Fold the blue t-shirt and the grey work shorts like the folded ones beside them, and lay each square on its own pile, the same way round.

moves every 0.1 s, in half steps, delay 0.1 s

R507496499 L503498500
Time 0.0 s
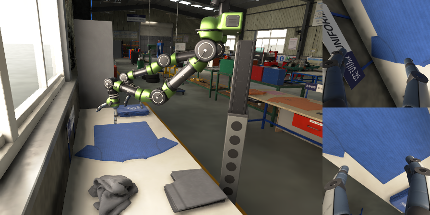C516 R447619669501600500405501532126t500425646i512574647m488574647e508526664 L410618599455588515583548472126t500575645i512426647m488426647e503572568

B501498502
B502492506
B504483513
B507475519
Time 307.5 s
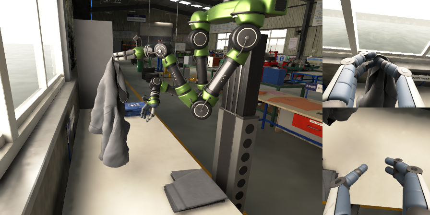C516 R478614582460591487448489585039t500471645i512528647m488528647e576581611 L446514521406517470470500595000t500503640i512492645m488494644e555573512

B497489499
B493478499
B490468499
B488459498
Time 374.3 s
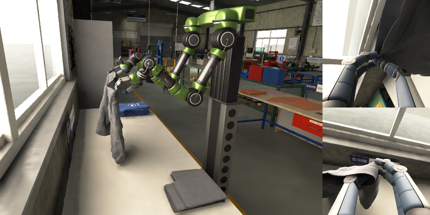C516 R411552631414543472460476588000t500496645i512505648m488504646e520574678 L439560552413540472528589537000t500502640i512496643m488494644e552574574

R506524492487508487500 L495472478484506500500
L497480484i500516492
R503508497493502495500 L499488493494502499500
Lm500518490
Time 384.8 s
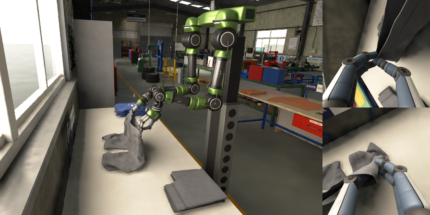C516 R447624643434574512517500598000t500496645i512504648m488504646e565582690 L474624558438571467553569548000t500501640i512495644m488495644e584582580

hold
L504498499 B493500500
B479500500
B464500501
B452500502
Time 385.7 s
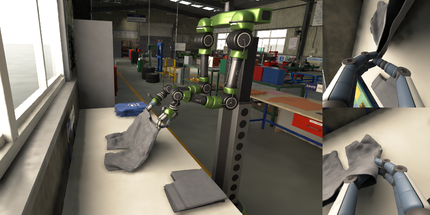C516 R479623653433574511517500599000t500496645i512504648m488504646e596582700 L507623568438570466553570549000t500501640i512495644m488495644e616582590

B465500501
B480500501
hold
hold
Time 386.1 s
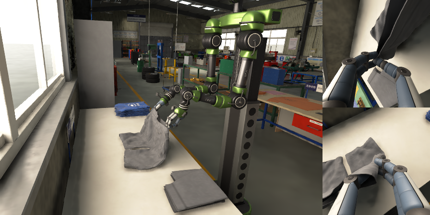C516 R488624655433574511516500599000t500496645i512504648m488504646e605582703 L517623571438571466553570549000t500501640i512495644m488495644e625582593

hold
hold
hold
hold
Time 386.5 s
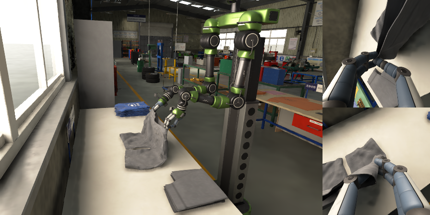C516 R486625654434574511517500599000t500496645i512504648m488504646e605582703 L514624570438571466553569549000t500501640i512495644m488495644e625582593

hold
hold
hold
hold
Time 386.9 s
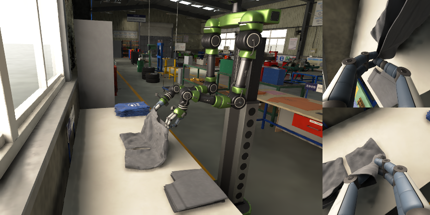C516 R487624655434574511516500599000t500496645i512504648m488504646e605582703 L515623570438571466553569549000t500501640i512495644m488495644e625582593

hold
hold
hold
R504498502 L504498502
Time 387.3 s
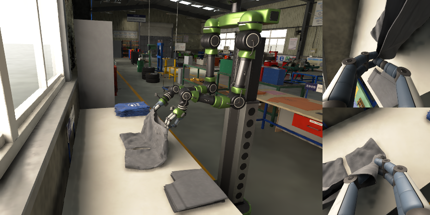C516 R487624655434574511517500599000t500496645i512504648m488504646e605582703 L515623570438571466553569549000t500501640i512495644m488495644e625582593

hold
L503500500
R508508504 L510508502
R515516506498498501500 L519516505
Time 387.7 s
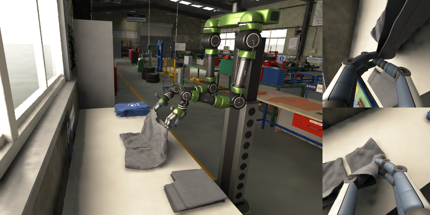C516 R487624655434574511517500599000t500496645i512504648m488504646e605582703 L515624570438571466553569549000t500501640i512495644m488495644e625582593

R523524509500496503500 L530524509
R529528513500494503500 L536528509
R531532513 L540532511498502501500
R533536515501494502500 L543536514
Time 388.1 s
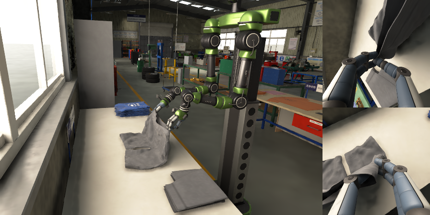C516 R490629656433573509514501599000t500496645i512504647m488504646e609582704 L520628572438571466553569549000t500501640i512495644m488495644e630582594

R534540513500494503500 L545538514
R537542516500492503500 L547542516500502500500
R540546517500492503500 L550544516
R541546518500492503500 L551546515500502500500
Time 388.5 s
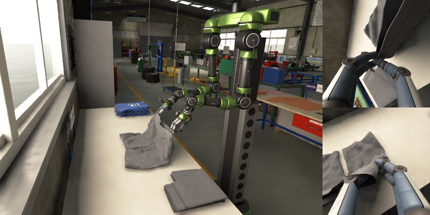C516 R495635658432573507511501599000t500496645i512504647m488504646e613581706 L526634574438570466553570548000t500501640i512495644m488495644e637582595

R542550520501492504500 L555550517499502498500
R542550520501492504500 L557552515
R544552518501492504500 L558552517499502498500
R544552518500492503500 L558554517500502500500
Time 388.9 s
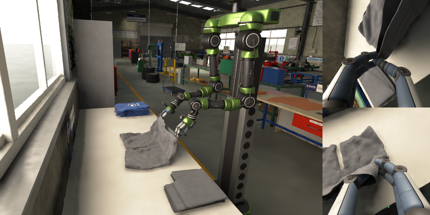C516 R502643660430571504506501600000t500496645i512504647m488504646e618580708 L534642577438571466554570547000t500501640i512495644m488495644e645582595

R545554520500492503500 L558554517500504500500
R545552520500492503500 L560556516
R545552520501492504500 L560554516
R545552520501492504500 L561554517
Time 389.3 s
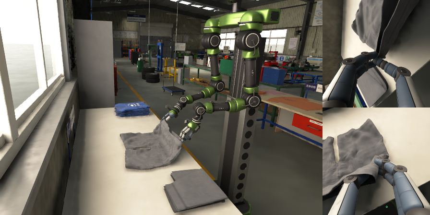C516 R508652663429570501502501600000t500496645i512504647m488504646e622579709 L542651579437570467555570546000t500501640i512495644m488495644e652580596

R545552520501492504500 L561554517499502498500
R545552520501492504500 L558552517
R544552518 L557552515499502498500
R541550518500494503500 L554552515
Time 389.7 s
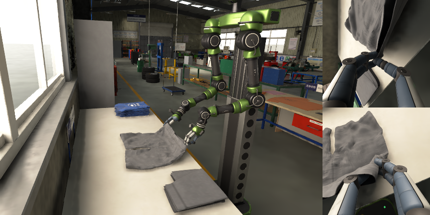C516 R514659665428569498498501600000t500496645i512504647m488504646e624578709 L550658582437571467555570545000t500501640i512495644m488495644e656579595

R538548518500492503500 L553552514500502500500
R535546518501492504500 L550550513500502500500
R534544516501494504500 L546548512
R531544516501494504500 L543546511499502498500
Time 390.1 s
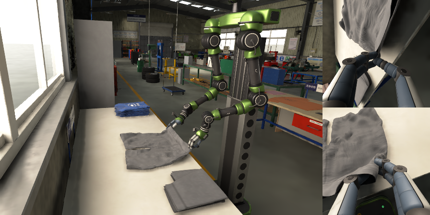C516 R520666667427568495494501600000t500496645i512504647m488504646e626577708 L557666584437570468555570545000t500501640i512495644m488495644e660578594

R527540514501494502500 L539544509
R524538514501494502500 L536542509
R520534512 L534538506500502500500
R517528512500496503500 L529534504
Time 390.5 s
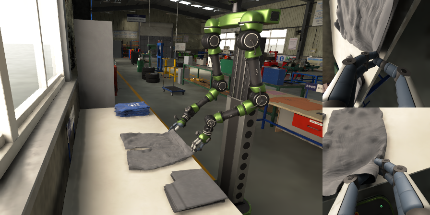C516 R525674669427567493490500600000t500496645i512504647m488504646e626578707 L563674586436570468556571544000t500501640i512495644m488495644e662577593

R512518508
L516514500
hold
hold
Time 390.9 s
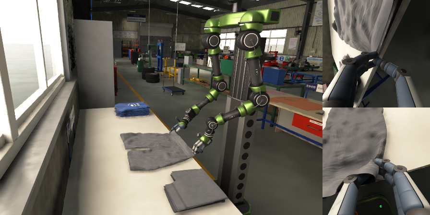C516 R527676669426567491489501599000t500496645i512504647m488504646e625578706 L565677587436570468556571543000t500501640i512495644m488495644e662577592

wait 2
R504500505 L512502498
R509500508 L518504500
R515500511 L524506501
R517500512 L528508503
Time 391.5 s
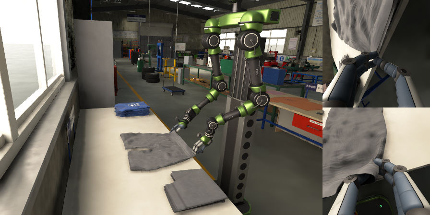C516 R528676670426567491489501599000t500496645i512504647m488504646e626578706 L565677587436570468556571543000t500501640i512495644m488495644e663577592

R517500512 L528508503
R516500510t500531479i500474484m500476486 L528508503t500482489i500516491
R510500510t500522486i500482489m500484491 L521506501t500489494i500510495m500512494
Rt500503496i500499496m500499497 Lt500503502i500499500m500500499
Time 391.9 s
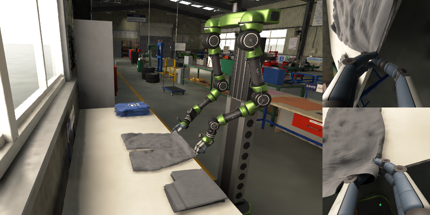C516 R531676671426567491489501599000t500496645i512504647m488504646e628577706 L569678588436570468556571543000t500502640i512495644m488495644e665576591

Rt500489500i500510499m500510500 Lt500514505i500490502m500491502
Rt500487501i500513500m500513501 Lt500516505i500490502m500489502
Rt500487502i500512501m500515502 Lt500514504i500491502m500490502
Rt500494501i500506501m500507501 Lt500506502i500496501m500496501
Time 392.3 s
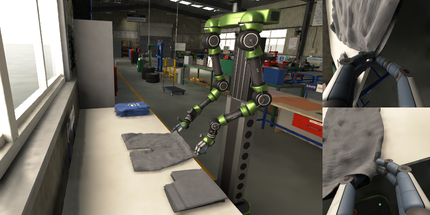C516 R531676672426567492489501599011t500485645i512513646m488512646e629577705 L570678588436570468556570543011t500515645i512487646m488486646e665576591

Rt500499500i500501500m500502500 Lt500501501
Rt500499500i500502500m500501500 Lt500502500i500497500m500497500
hold
R502500499t500497500i500503500m500503500 Lt500503499i500496500m500496500
Lt500504500i500495500m500496500
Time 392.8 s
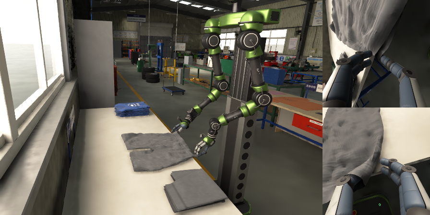C516 R531676672426567492489500599020t500481646i512518647m488518647e629577705 L570678588436570468556570543022t500520646i512482647m488481646e665576591

R503500497t500497500i500504500m500504500
Lt500506500i500494500m500494500
R503498497t500498500 Lt500504500i500496500m500496500
R504498499502500499500 L504498499t500505500i500495500m500495500
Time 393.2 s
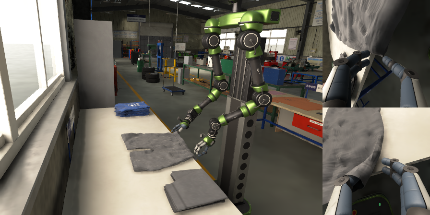C516 R531676671426567492489500599026t500478646i512521647m488521647e629577706 L570678588436570468556570543030t500524646i512477647m488477647e665576591

R511496501500502497500 L507496499
R518494503500502497500 L512494498
R525492505501502494500 L513492497
R531490506501502494500 L516490494
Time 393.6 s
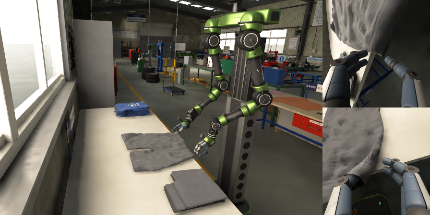C516 R533676672427568492490500599028t500477646i512522647m488522647e631576707 L571678588436570468556570543039t500529646i512472647m488473647e667576591

R535490508501504494500 L517490496
R536490509501504494500 L519488495
R538490508501504494500 L520488496
R538488508501504494500 L519488495
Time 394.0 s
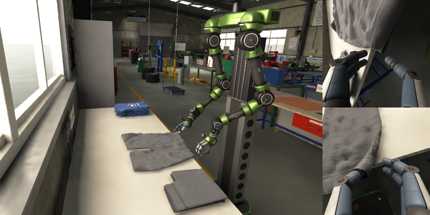C516 R539674673429570494492500600028t500477646i512522647m488522647e636574709 L574676587436570468556570543039t500529646i512472647m488472647e670574591

R538488508501502494500 L519488495
R535490508501502494500 L519490495
R532492507501502494500 L517490496
R526492507501502494500 L513492497
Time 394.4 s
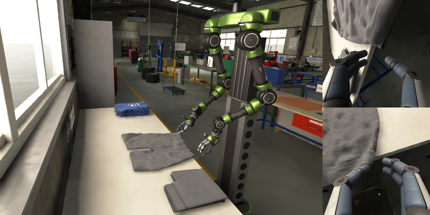C516 R544673674431572495493500600028t500477646i512522647m488522647e639572712 L577675586436570468556570543039t500529646i512472647m488472647e672573592

R522494505501502494500 L512494495
L507496496
hold
L500498500
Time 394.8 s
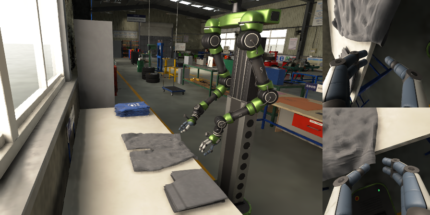C516 R548672675433574496494500600028t500477646i512522647m488522647e642570715 L579673585436570468556570543039t500529646i512472647m488472647e675572592

hold
hold
hold
hold
L498500501
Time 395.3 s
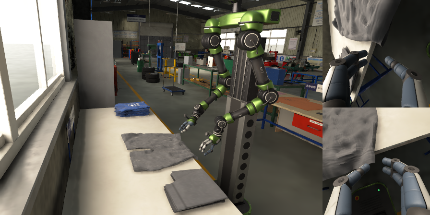C516 R548672675433574496494500600028t500477646i512522647m488522647e642570715 L579673585436570468556570543039t500529646i512472647m488472647e675572592

R498502501 L496502501
hold
hold
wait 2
R499492483497496497500t500498500i500502500m500502500 L493496495504492499500t500498500i500501500m500501500
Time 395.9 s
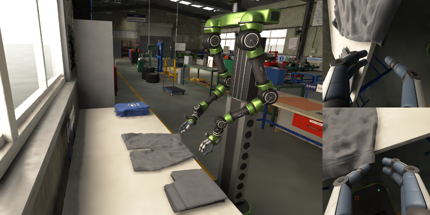C516 R548672675433574496494500600028t500477646i512522647m488522647e642570714 L578674585436570468556570543039t500529646i512472647m488472647e674572592

R502484465493490495500 L487492490509482498500t500490497i500507498m500507498
R504476448491484492500 L479486487510474497500t500496500i500504500m500503500
R507474440490480488500 L476484483513468497500t500491498i500507499m500507499
R511470434489478486500 L475482482513464497500t500483494i500514496m500513496
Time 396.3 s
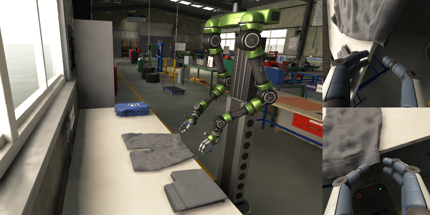C516 R548670671435576492490503599032t500475646i512524647m488523647e640570718 L577673584439572466553568550029t500523644i512476646m488476646e673573594

R515468430490478485500 L472482479516462497500t500503501i500499501m500499501
R521468425492476484500 L471480477517460496500
R526466424493474482500 L471480477517460496500i500492502
R532466422495474481500 L468478477519458498500
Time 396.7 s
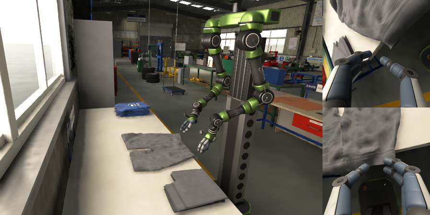C516 R551665658444580479477510597032t500475646i512524647m488524647e635570725 L573669581449577460541562567027t500522645i512478647m488478646e668575598

R537466423496474480500 L468478477520458496500
R543466423499474480500 L468476474520456496500
R547466425502474477500 L468476474523456497500
R552468428505474478500 L468476474523456497500
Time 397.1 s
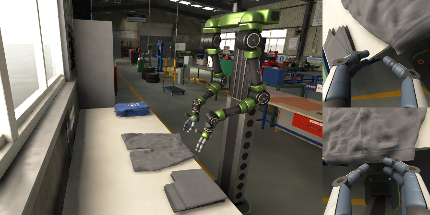C516 R556660647455584471466514593032t500475646i512524647m488524647e630571729 L568667577459581458527554579032t500525646i512476646m488476647e664577600

R556468430507474476500 L467474473523456497500
R559470433508474478500 L467474470523456497500
R562472436511476478500 L467472470523456497500
R563474441515478480500 L467472470526458497500
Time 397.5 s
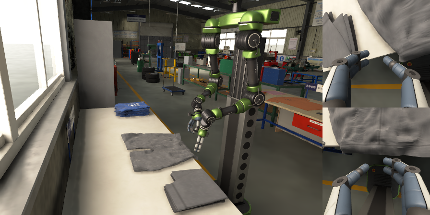C516 R565656636470590469455516588032t500475646i512524647m488524647e622573731 L564663573471587461507543590032t500525646i512476646m488476647e657579601

R564474445516480482500 L469472469526458497500
R562476449517482483500 L469472469526458497500
R561478455519484485500 L470474467526460497500
R560480456520486486500 L470474467526462497500
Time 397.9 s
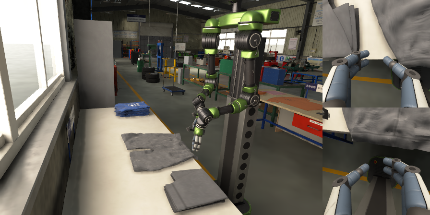C516 R576651626484595475446513583032t500475646i512524647m488524647e611577729 L558658568482593469483528594032t500525646i512476646m488476647e647581601

R558480460521486488500 L471474464526462500500
R556482464521488491500 L474472465526464500500
R554484468521490491500 L475472463524466498500
R553486470521494493500 L476472465524468498500
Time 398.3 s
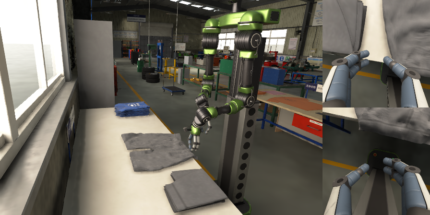C516 R584649621491598484441508581032t500475646i512524647m488524647e605579724 L554655563488597478466517593032t500525646i512476646m488476647e641582600

R551486474520496496500 L478472464524470498500
R549486475519498498500 L482474466523472499500
R548486476519498498500 L482472466523472499500
R545486479517500499500 L485472466521474501500
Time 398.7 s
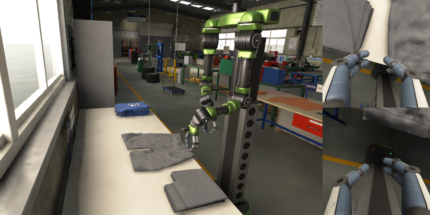C516 R593647616494600496439500579032t500475646i512524647m488524647e600581716 L550650557492599491449504586032t500525646i512476646m488476647e633582595

R544486482516502500500 L486472465520476499500
R541486484514502501500 L489474468518480500500
R538488487513504503500 L490476469518480500500
R537488488511504501500 L491476471516482500500
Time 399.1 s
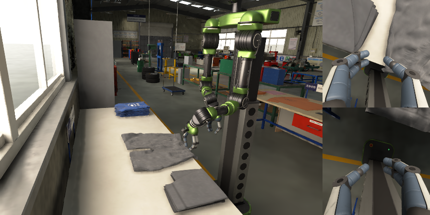C516 R599645613494600504439493579032t500475646i512524647m488524647e598582711 L548647552492600500440495579032t500525646i512476646m488476647e629582592

R534488490510504502500 L494476474516484500500
L498482481
R514494499
hold
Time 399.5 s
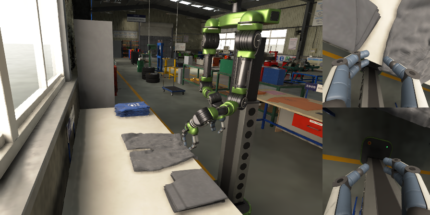C516 R604643611492599509441488580032t500475646i512524647m488524647e597582706 L546643548492599508433489573032t500525646i512476646m488476647e626582589

R504498502
hold
hold
hold
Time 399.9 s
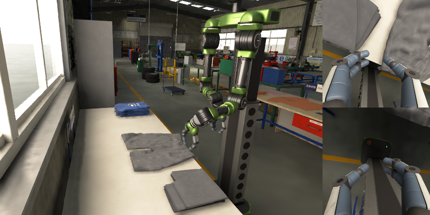C516 R605643611492599510441488580032t500475646i512524647m488524647e597582706 L546643547492599509432488572032t500525646i512476646m488476647e626582589

R501500502
L503498503
R503500503
hold
hold
L503498503
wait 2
B502502498
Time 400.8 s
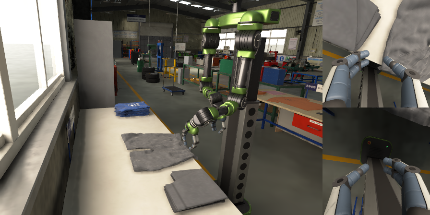C516 R605643611492599510441488580032t500475646i512524647m488524647e597582706 L547643547492599509432488572032t500525646i512476646m488476647e626582589

B510508490
B520516480
B531524470
B539530462
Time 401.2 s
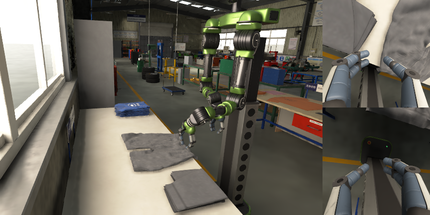C516 R598643606492599510446488583032t500475646i512524647m488524647e595582700 L537642546492599508436488576032t500525646i512476646m488476647e617582581

B546535456
B549538453
B550538452
B547536453
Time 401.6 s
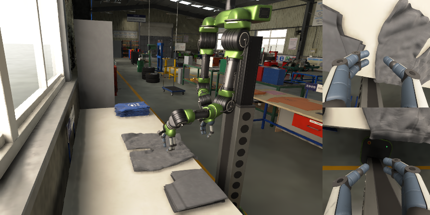C516 R575643588494599511458487590032t500475646i512524647m488524647e586582683 L506643537494599510447488584032t500525646i512476646m488476647e592582563

L504496507 B543532457
B536527464
B527521473
B517514483
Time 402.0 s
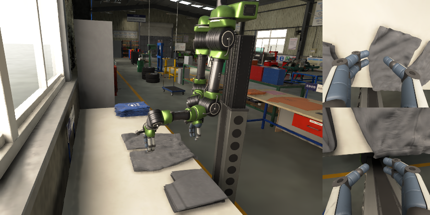C516 R556643579496599512468488594032t500475646i512524647m488524647e578582673 L482643536495599511457488590032t500525646i512476646m488476647e571582552

B507506493
hold
hold
hold
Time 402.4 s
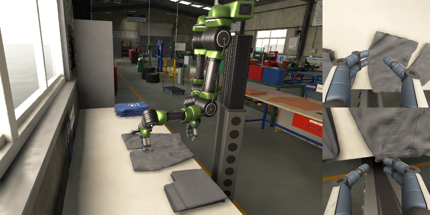C516 R555643579496599512469488594032t500475646i512524647m488524647e577582671 L480642536495599511458488590032t500525646i512476646m488476647e569582551

hold
hold
hold
hold
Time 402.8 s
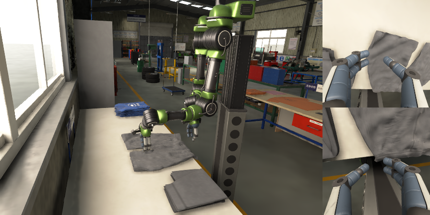C516 R555643578496599512469488594032t500475646i512524647m488524647e577582671 L480643536495599511458488590032t500525646i512476646m488476647e568582551

hold
hold
hold
hold
